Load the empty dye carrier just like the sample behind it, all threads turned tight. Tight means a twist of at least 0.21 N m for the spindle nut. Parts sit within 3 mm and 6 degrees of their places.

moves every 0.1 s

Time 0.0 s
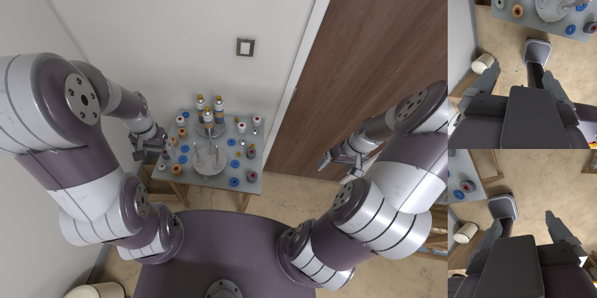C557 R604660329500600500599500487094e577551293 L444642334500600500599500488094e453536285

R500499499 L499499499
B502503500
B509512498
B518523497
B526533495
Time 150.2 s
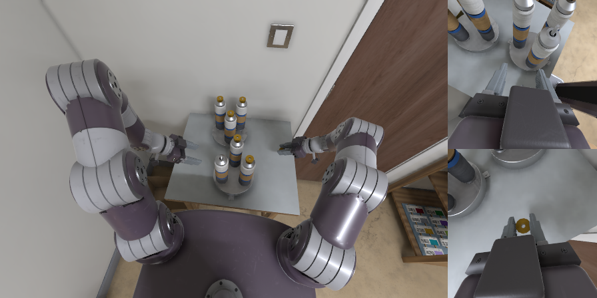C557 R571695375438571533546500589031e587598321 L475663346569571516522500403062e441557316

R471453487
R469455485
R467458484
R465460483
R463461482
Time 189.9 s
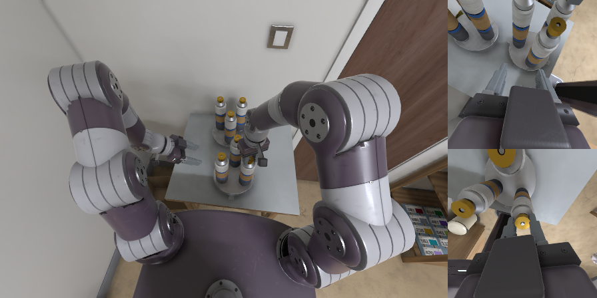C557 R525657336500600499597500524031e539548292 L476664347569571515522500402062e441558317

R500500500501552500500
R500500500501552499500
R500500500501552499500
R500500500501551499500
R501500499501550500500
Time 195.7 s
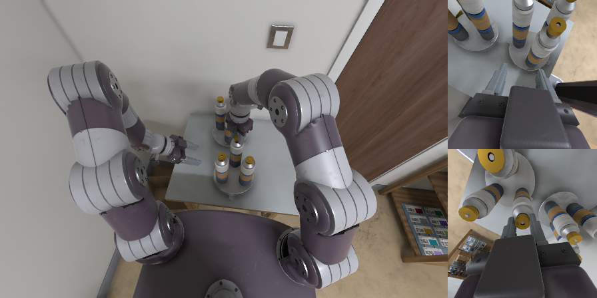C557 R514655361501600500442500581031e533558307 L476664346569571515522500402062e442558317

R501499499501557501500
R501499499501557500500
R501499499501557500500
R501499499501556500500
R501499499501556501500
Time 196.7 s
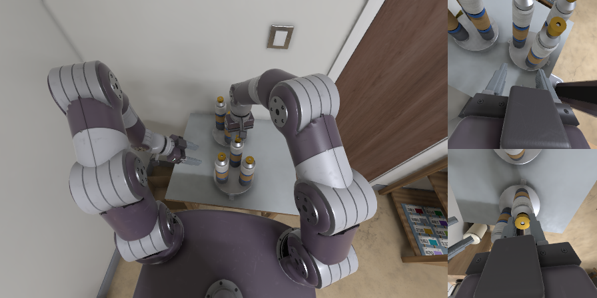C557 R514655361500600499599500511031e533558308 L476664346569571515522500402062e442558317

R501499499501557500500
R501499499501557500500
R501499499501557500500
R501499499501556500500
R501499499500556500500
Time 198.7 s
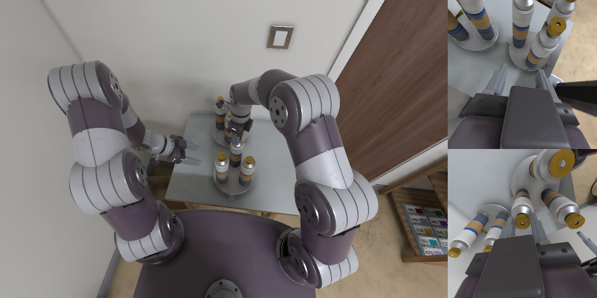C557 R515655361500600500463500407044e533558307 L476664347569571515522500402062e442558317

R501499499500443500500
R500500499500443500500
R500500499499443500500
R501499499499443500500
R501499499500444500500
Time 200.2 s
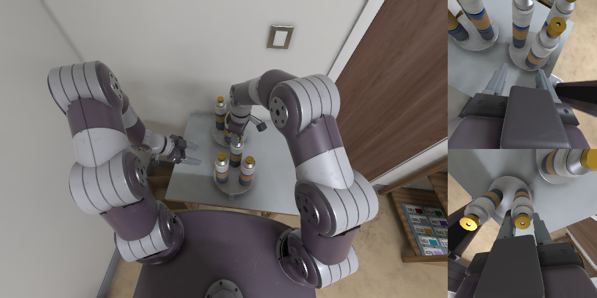C557 R515655361500600500537500593044e533558307 L476664346569571515522500402062e442558317

R501499499500443499500
R500499499499443500500
R500499499499443500500
R501499499500444500500
R501499499500443500500
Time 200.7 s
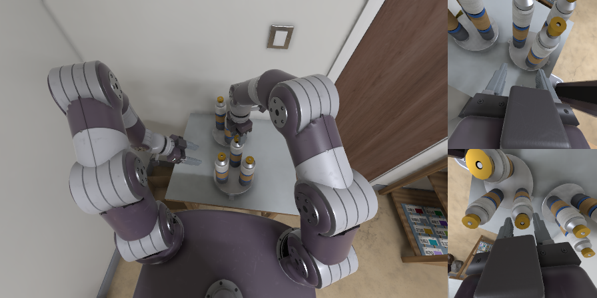C557 R514655361500600500439500579044e533559307 L476664346569571515522500402062e442558317

R501499499500443500500
R501499499500443500500
R501499498500444500500
R501499498499447500500
R501499499499466500500
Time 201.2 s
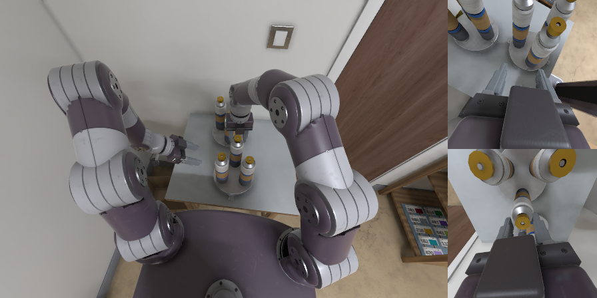C557 R515655361500600500400500492044e533559307 L476664347569571515522500402062e442558317

R501500499500487500500
hold
hold
R501499499500524500480
R501499499501547501500
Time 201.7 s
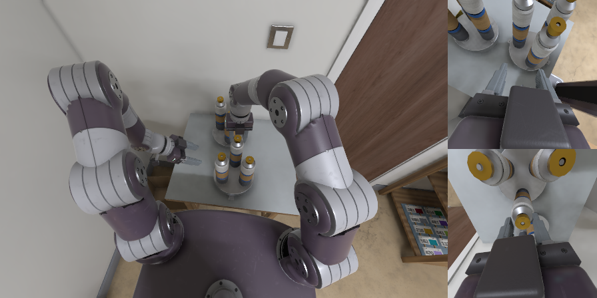C557 R515655361500600500400500510031e533559308 L476664346569571515522500402062e442558317

R500499499501556500500
R501499499501557500500
R501499499501557500500
R501499499501557500492
R501499499501556500500
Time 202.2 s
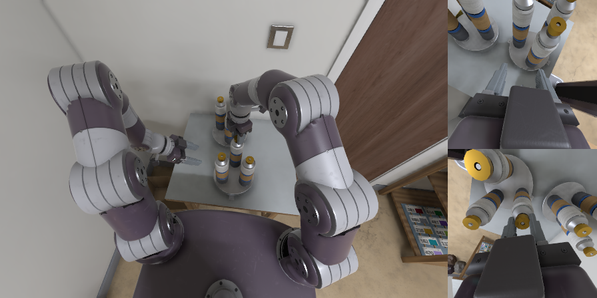C557 R515655361500600500458500591031e533559307 L476664346569571515522500402062e442558317

R501499499501557500500
R501499499501558500500
R501499499501556500500
R501499499501557500500
R501499499502557500500
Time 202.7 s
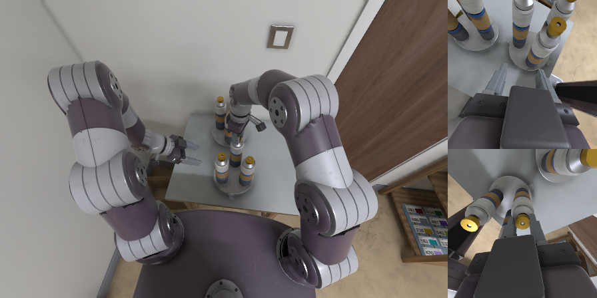C557 R515655361500600499558501582031e533559308 L476664346569571515522500402062e442558316

R501499499502557500500
R501499499501557500500
R501499499501556500500
R501499499501557500500
R501499499501557500500
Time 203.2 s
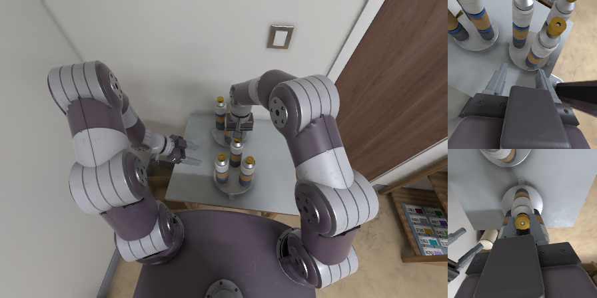C557 R514655361500600500600500490031e533559307 L476664346569571515522500402062e442558317

R501499499501557499500
R501499499501557499500
R501499499501557500500
R501499499501557500500
R501499499501556500500
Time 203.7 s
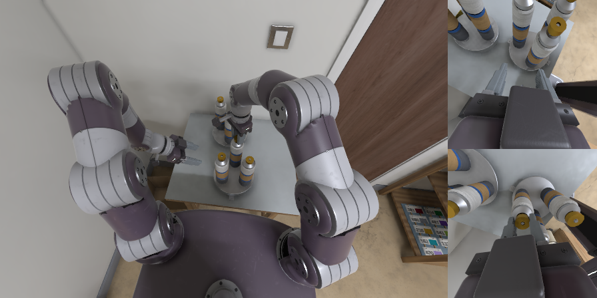C557 R515655361500600500541500409031e533559307 L476664346569571515522500402062e442558317

R501499499501557500500
R501499499501557500500
R501499499501557500500
R501499499501556500500
R501499499501557499500
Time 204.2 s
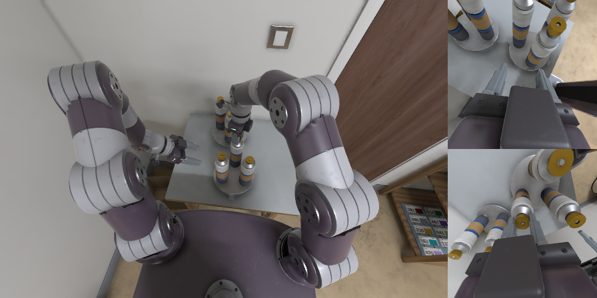C557 R515656361500600499442499418031e533559307 L476664346569571515522500402062e442558317

R501499499501553499500
R501499499501534500500
R501499499501513500500
hold
hold
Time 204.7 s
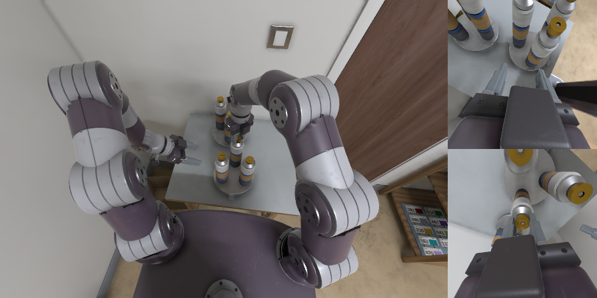C557 R515656361500600499415499448031e533559307 L476664346569571515522500402062e442558317

R501499499501477499514
R501499499501453499500
R501499499500444500500
R501499499499444500500
R501499499499443500500
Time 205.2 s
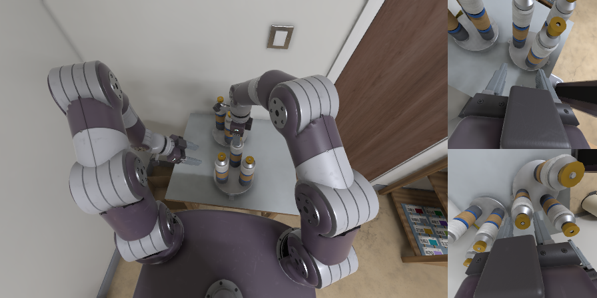C557 R515655361500600500483500402045e533559307 L476664347569571515522500402062e442558317

R500500499500443500500
R501499499500443500500
R501499498500443500500
R501499498499444500500
R501499499499444500500
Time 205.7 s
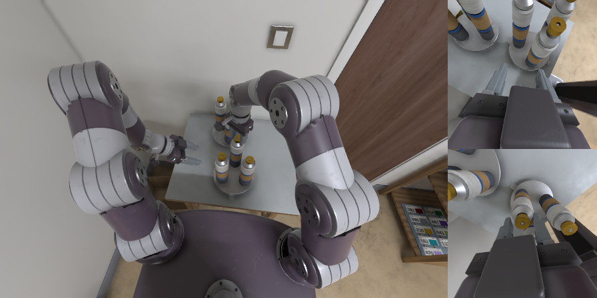C557 R514655361500600500577500436045e533559307 L476664347569571515522500402062e442558317

R501499499499444500500
R501500499500444500500
R500500499500442500500
R501499499500443500500
R501499499499443500500
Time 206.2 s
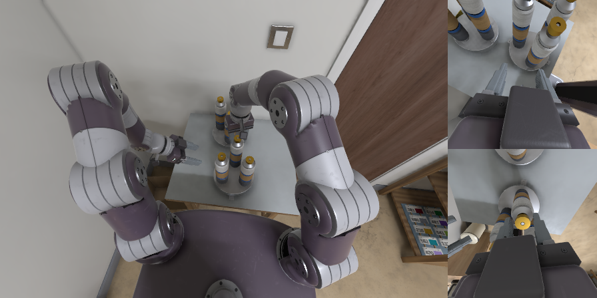C557 R515656361500600500594500534045e533559307 L476664346569571515522500402062e442558317

R501499499499444500500
R501499499500443500500
R501499499500443500500
R501499498500443500500
R500499498500443500500
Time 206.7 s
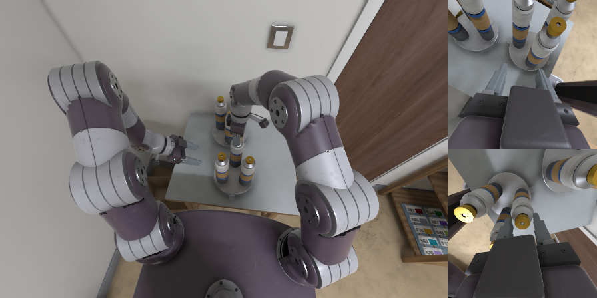C557 R515656361500600500517500599045e533559307 L476664346569571515522500402062e442558317

R500499499500443500500
R501499499500444500500
R501499499500443500500
R501499499500444500500
R501499499500443500500
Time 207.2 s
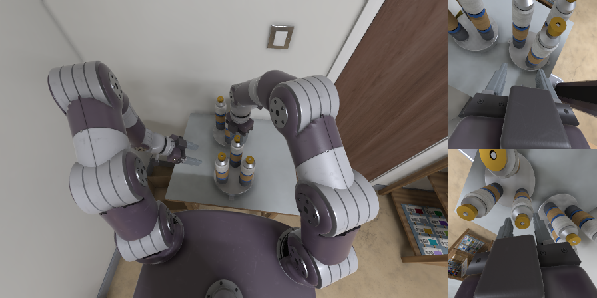C557 R514655361500600500424500565045e533559307 L476664346569571515522500402062e442558317

R501499499500444500500
R501499499500444500500
R501499499500447500500
R501500499500467500500
R501500498500488500500
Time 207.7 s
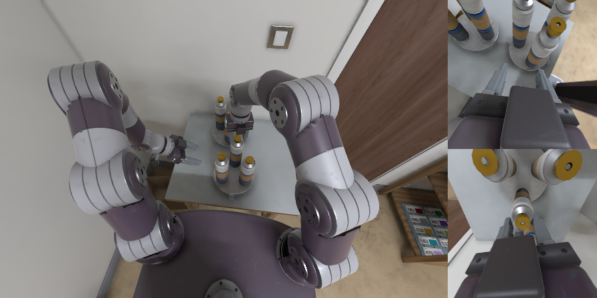C557 R515656361500600500401500489045e533559307 L476664346569571515522500402062e442558317

hold
hold
R500499499500524500479
R500499499500547500500
R501499499501556500500
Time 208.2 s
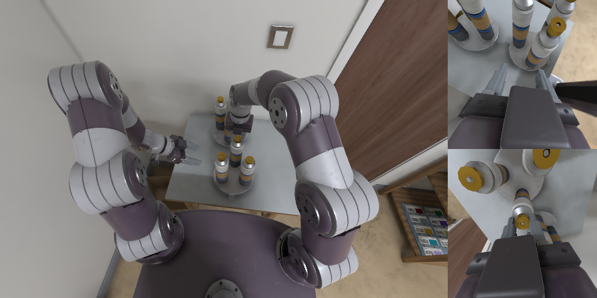C557 R514656361500600500405500531031e533559307 L476664346569571515522500402062e441558317

R501499499501556500500
R501499499501557500500
R501499499501557500490
R501499499501557500500
R501499499501557500500
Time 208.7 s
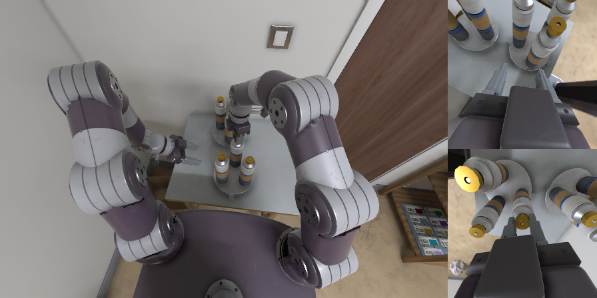C557 R514656361500600500480500598031e533559307 L476664346569571515522500402062e442558316

R501499499501556500500
R501499499501557500500
R501499499501556500500
R501499499501557500500
R501499499501557500500
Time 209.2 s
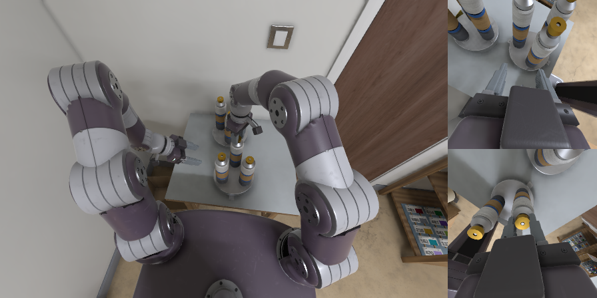C557 R514656361500600499575501567031e533559308 L476664346569571515522500402062e442558316

R501499499501557499500
R501499499501556499500
R501499499501556499500
R501499499501557499500
R501499499501558499500
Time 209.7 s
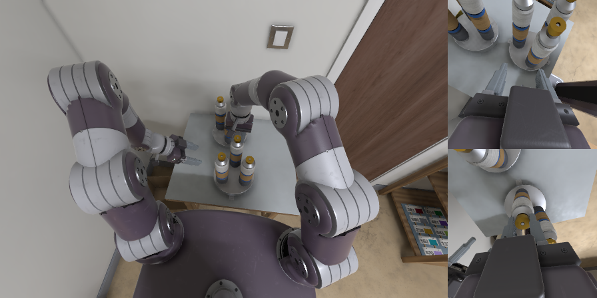C557 R514656361500600500595500469031e533559308 L476664346569571515522500402062e441558317

R501499499501556499500
R501499499501556499500
R501499499501557500500
R501499499501557500500
R501499499501557500500
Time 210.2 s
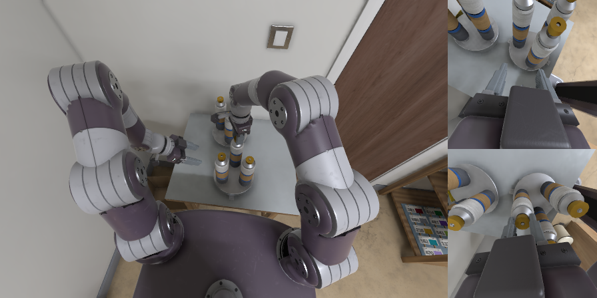C557 R515656361500600500521500402031e533559307 L476664346569571515522500402062e442558317

R501499499501557500500
R500499499501557500500
R500499499501557500500
R501499499501556500500
R501499499501553500500
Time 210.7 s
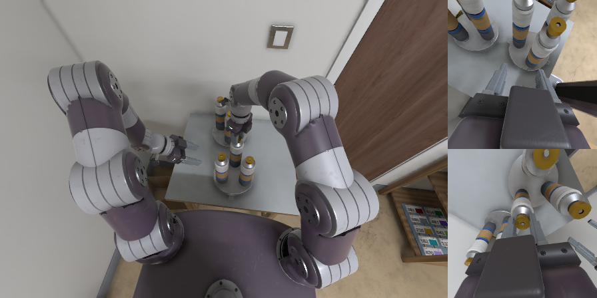C557 R514656361499600499426499432031e533559308 L476664346569571515522500402062e441558317

R501499499501534499500
hold
hold
R501499499501500499500
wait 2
R501499499501477500514
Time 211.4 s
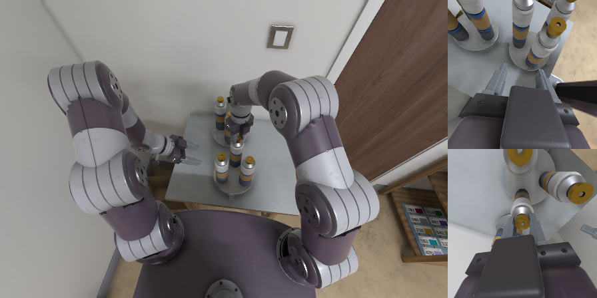C557 R514656361500600499414499449031e533559308 L476664346569571515522500402062e441558317

R501499499501453500500
R501499499500443499500
R501499499500443499500
R500499499500444500500
R501500499499443500500
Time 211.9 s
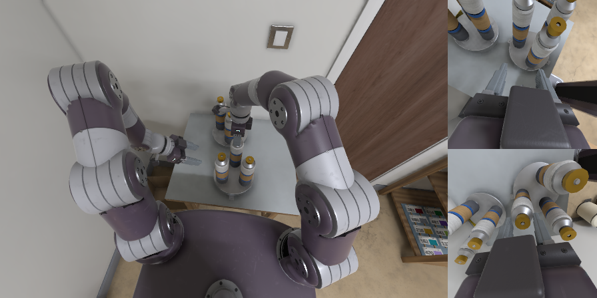C557 R514656361500600500493500400045e533559307 L476664346569571515522500402062e442558317

R501499499499444500500
R501499499500443500500
R501499498500443500500
R501499498499443500500
R501499499499443500500
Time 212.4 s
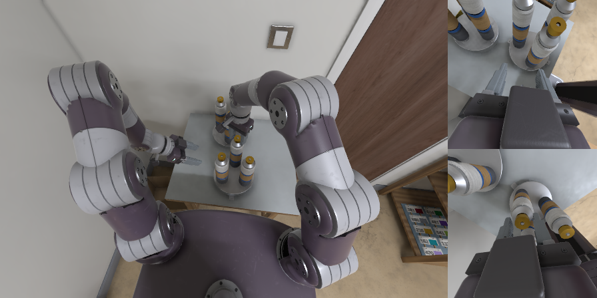C557 R515656361500600500583500444045e533559307 L476664346569571515522500402062e442558317

R501500499500443500500
R501500499500443500500
R500499499500443500500
R500499499499443500500
R501499499499443500500
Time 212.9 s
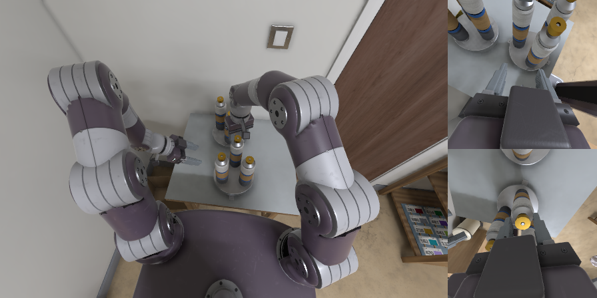C557 R514656361500600500590500544045e533559308 L476664346569571515522500402062e442558317

R501499499500444500500
R501499499500443500500
R501499498500443500500
R501499498500443500500
R501499499500444500500
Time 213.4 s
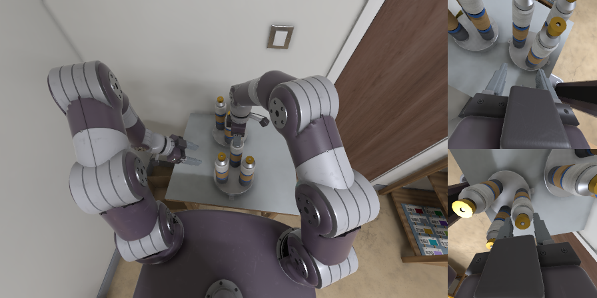C557 R515656361500600500507500600045e533559307 L476664346569571515522500402062e442558317

R501499499500444500500
R501499499500443500500
R501499499500444500500
R501499499500444500500
R501499499500443500500
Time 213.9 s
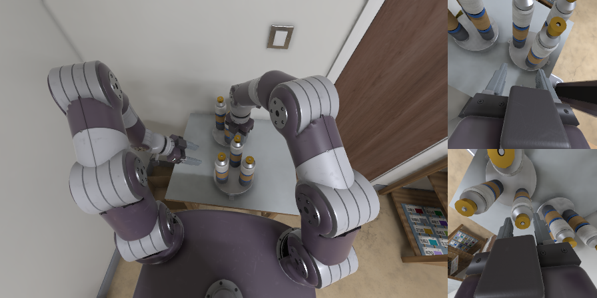C557 R515656361500600500418500557045e533559307 L476664346569571515522500402062e442558317

R500499499500443500500
R500499499500447500500
R501500499500466500500
hold
hold
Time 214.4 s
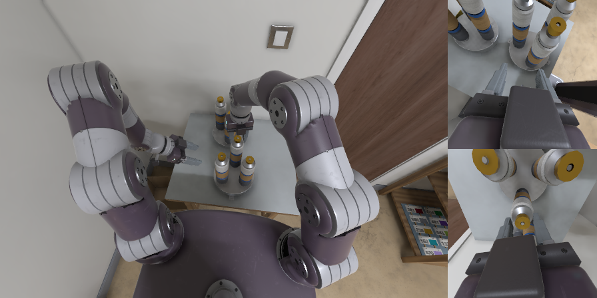C557 R515656361500600500401500488045e533559307 L476664346569571515522500402062e442558317

hold
R501499498500523500479
R501499498500547500500
R500499499501557500500
R501499499501556500500
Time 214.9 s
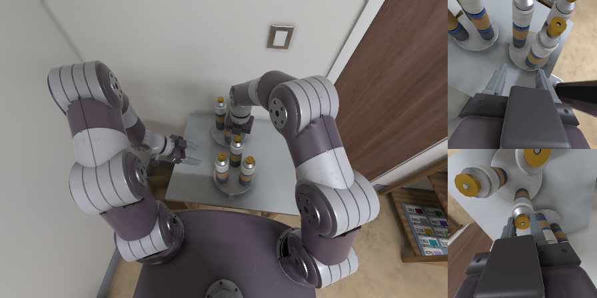C557 R515656361500600500409500541031e533559307 L476664346569571515522500402062e442558317

R501499499500556500500
R501499499500557500500
R501499499501557500490
R501499499501557500500
R501499499501557500500
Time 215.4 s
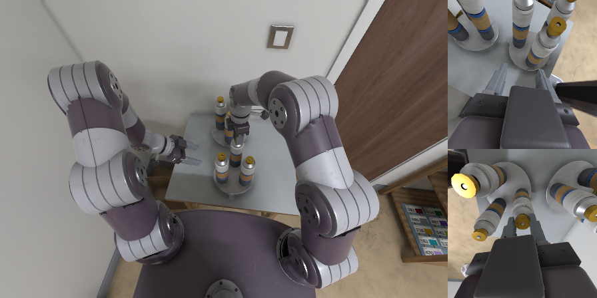C557 R515656361500600500490500599031e533559307 L476664346569571515522500402062e442558317

R501499499501557500500
R501499499501557500500
R501499499501557500500
R501499499501557500500
R501499499501557500500
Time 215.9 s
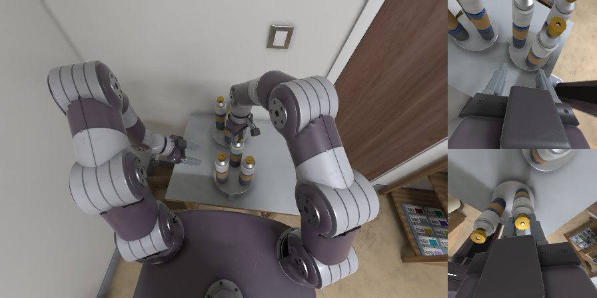C557 R515656361500600499581501559031e533559308 L476664346569571515522500402062e442558317

R501499499501556499500
R501499499501556499500
R501499499501557499500
R501499499501557499500
R501499499501557500500
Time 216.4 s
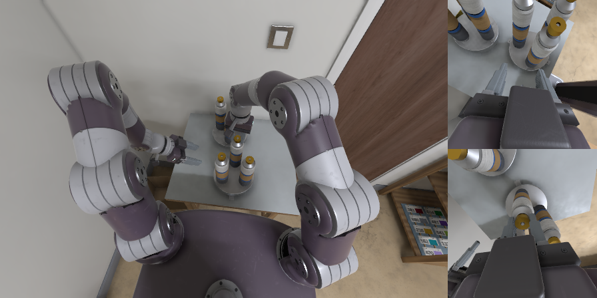C557 R514656361500600500591500460031e533559308 L476664347569571515522500402062e442558317

R501499499501557500500
R501499499501557500500
R501499499501557500500
R501499499501557500500
R501499499501557500500
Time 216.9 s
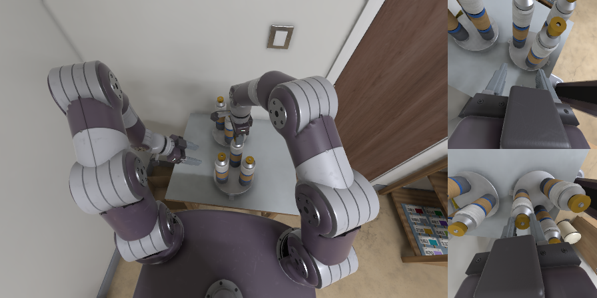C557 R515656361500600499510499401031e533560308 L476664346569571515522500402062e442558317

R501499499501556500500
R501499499501557500500
R501499499501557500500
R501499499501553499500
R501499499501533499500
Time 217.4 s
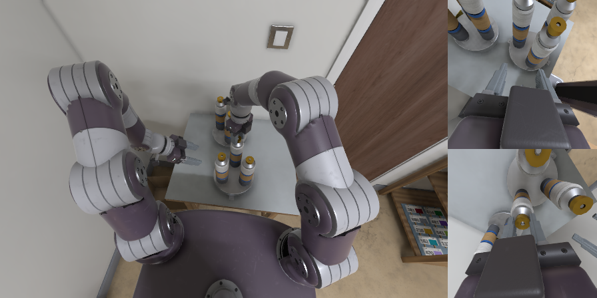C557 R514656361500600499421499439031e533560308 L476664346569571515522500402062e442558317

R501499499501513499500
hold
hold
R501499499501476500513
R501499499501453500500
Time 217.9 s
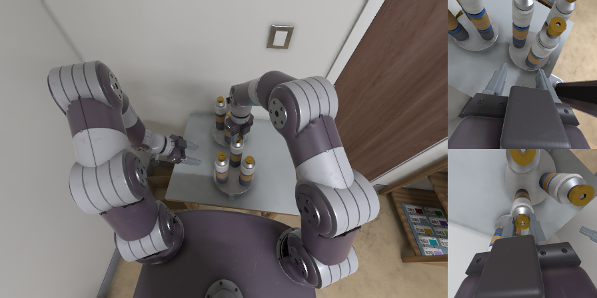C557 R514656361499600500421499438039e533559308 L476664346569571515522500402062e442558317

R501499499500444499500
R501499499500443499500
R501499499500443500500
R501499498499443500500
R501499499499443500500
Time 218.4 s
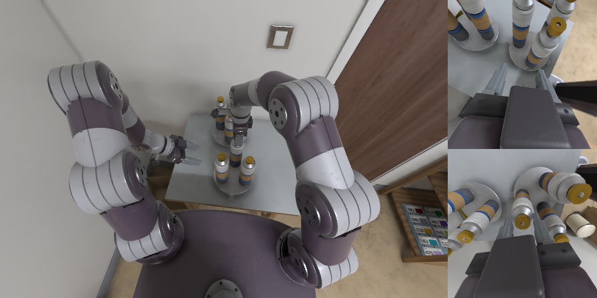C557 R515656361500600500514500401044e533559307 L476664346569571515522500402062e442558317

R500500499500444500500
R501500499500444500500
R501499498499443500500
R501499499499444500500
R501499499500444500500
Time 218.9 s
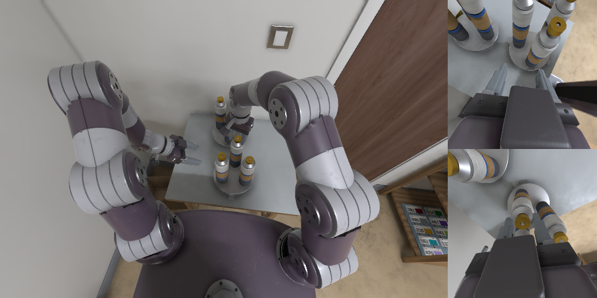C557 R514656361500600500592500462044e533559308 L476664346569571515522500402062e442558317

R501499499500443500500
R501499499499443500500
R501499499499443500500
R501499499500443500500
R500499498500443500500
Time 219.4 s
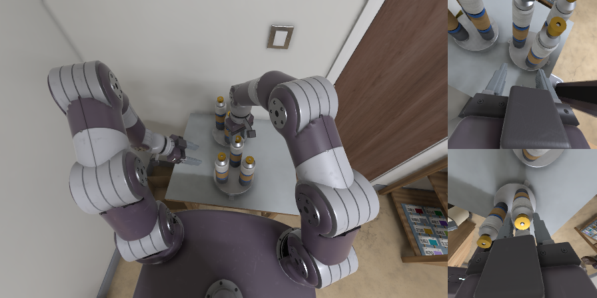C557 R515656361500600500585500553044e533559308 L476664346569571515522500402062e442558317

R500499498500443500500
R501499499500443500500
R501500499500443500500
R501500499500443500500
R501499499500444500500
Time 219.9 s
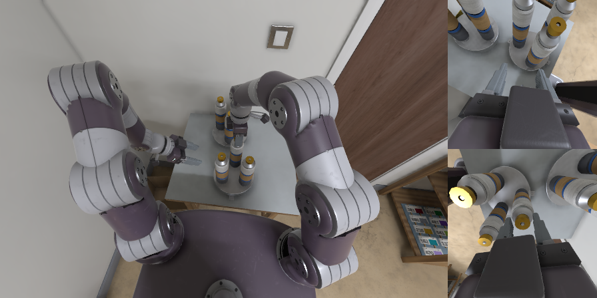C557 R514656361500600500487500599044e533559307 L476664346569571515522500402062e442558317

R501499499500443500500
R501499499500444499500
R501499499500443499500
R501499499499443500500
R501499498499443500500
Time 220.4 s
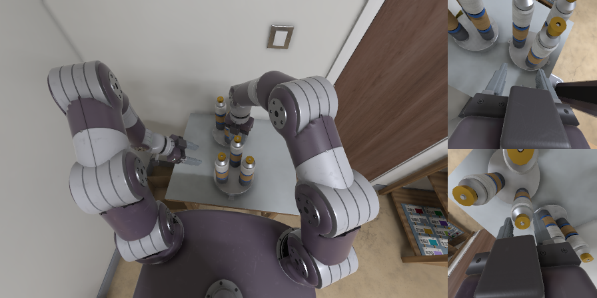C557 R515656361500600500408500538044e533559308 L476664346569571515522500402062e442558317

R501499498500447500500
R500499499500466500500
R500499499500487500500
hold
hold
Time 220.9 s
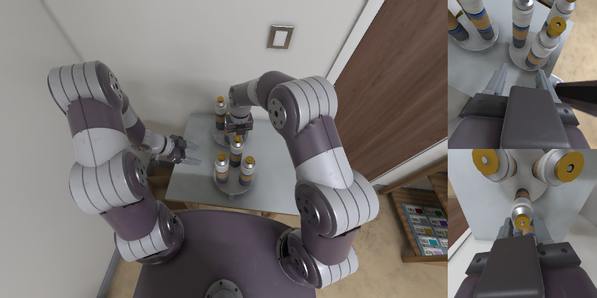C557 R514656361501600500401501488044e533559308 L476664346569571515522500402062e442558317

R501500499500524501480
R501500499501547501500
R501499499501556500500
R501499498500557500500
R501499498500556500500
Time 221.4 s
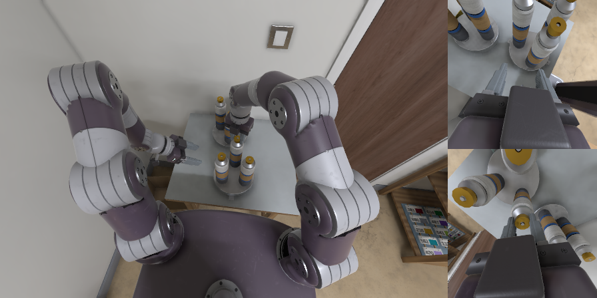C557 R514656361500600500419500558031e533559307 L476664346569571515522500402062e441558316

R501499499500557500492
R500499499501557500500
R500499499501557500500
R500499499501557500500
R500499499501557500500
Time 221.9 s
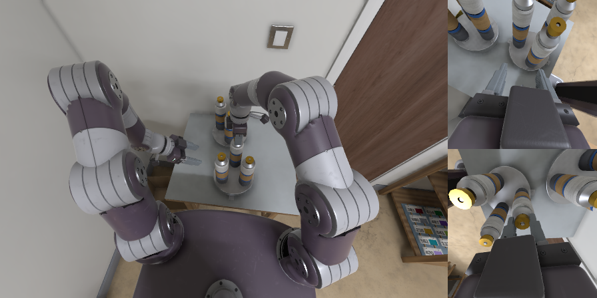C557 R514656361500600500511500599031e533560308 L476664346569571515522500402062e441558317

R500499499501556500500
R500499499501556500500
R500499499501557500500
R500499499502557500500
R501499499502557500500
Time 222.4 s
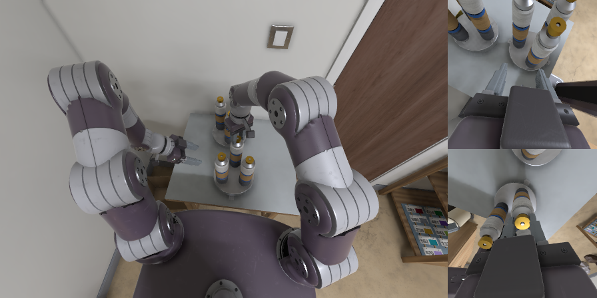C557 R514656361500600499591500541031e533560308 L476664346569571515522500402062e441558317

R501499499501557500500
R501499499501556500500
R501499499501556500500
R501499499501557500500
R501499499500555500500
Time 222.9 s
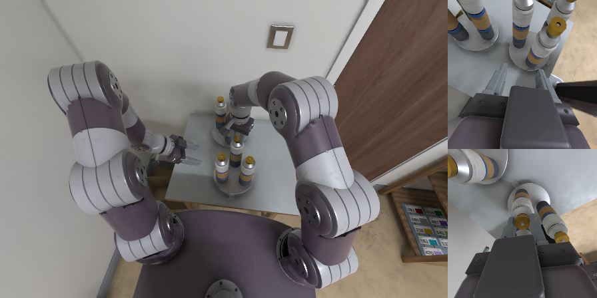C557 R515657361500600500581500442031e533560307 L476664346569571515522500402062e442558317

R501499499500546500500
R501499499501535500500
R501499499501529500500
R501499499501528500500
R501499499501528500500
